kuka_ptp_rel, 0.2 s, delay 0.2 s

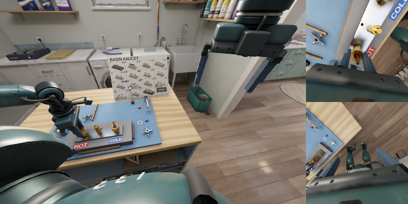R joints 128 25 -94 95 -55 99 -108, 388 -66 358, 0 0 -100, 0 -100 0, 110. L joints 45 111 -62 132 -88 69 155, 251 427 91, -1 -1 -100, -75 -66 1, 35. Torso joints 416. Base. Camera 109 28 492, 71 25 -66, 33 -94 0

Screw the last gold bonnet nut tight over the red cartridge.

L: PTP_REL {A1 0.00, A2 -0.16, A3 0.14, A4 -0.38, A5 0.14, A6 0.17, A7 -0.26}
L: GRIP(25.1)
